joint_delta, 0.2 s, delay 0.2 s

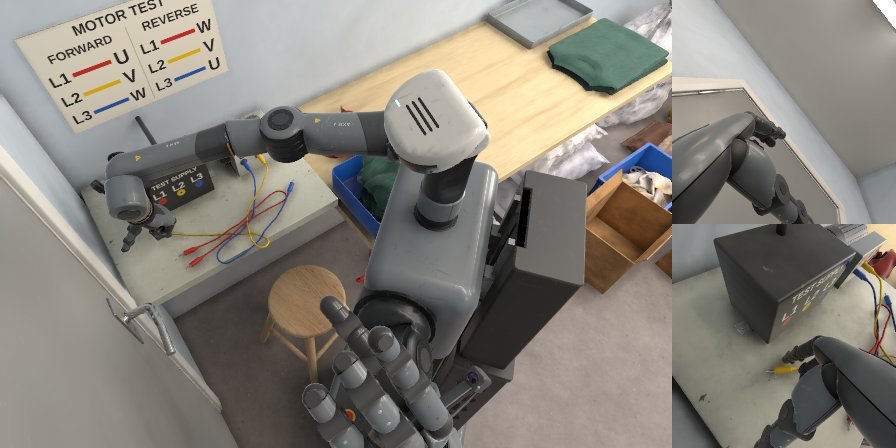R joints 87 12 -80 29 -102 85 -31, 694 10 39, 34 33 -88, -27 -86 -43, 71, tips 17 -13 122, 29 105 124, 6 44 75, -13 40 67. L joints -32 39 118 140 -84 8 -116, 93 334 683, 72 -38 58, 36 -52 -78, 96, tips 17 13 122, 29 -106 123, 6 -107 125, -18 -107 121. Torso joints 655. Base. Camera 61 448 986, 18 -53 -83, -95 -31 -1

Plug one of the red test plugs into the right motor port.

R498527495589501512561501t500501500i500499500m500500500r500500500 L506503497499504505491500t500500500i500500500m500500500 B500500500
